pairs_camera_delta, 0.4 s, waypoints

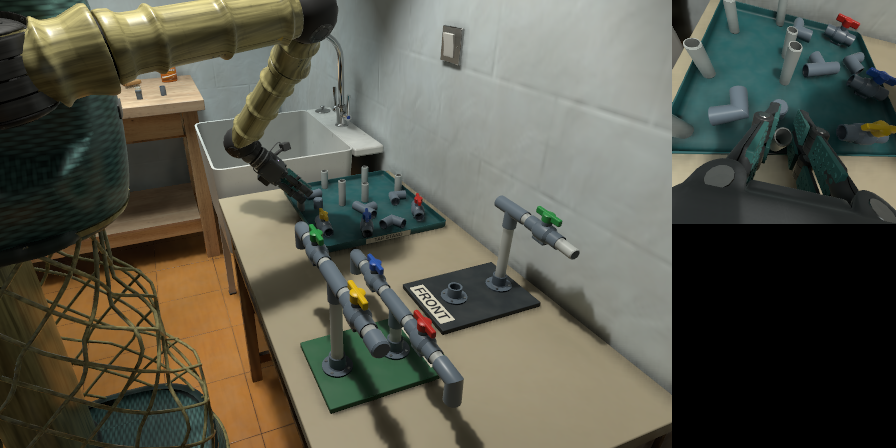R -98 -93 1399, 71 56 43, 15 47 -87, 21. Base. Camera 653, -2 -88 -48

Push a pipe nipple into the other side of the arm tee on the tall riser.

position x=+8 y=-24 z=-20 rotation rx=-1.3 ry=-0.1 rz=-0.4 grip=-21 | base forward=+0 left=+0 turn_left=+0.0
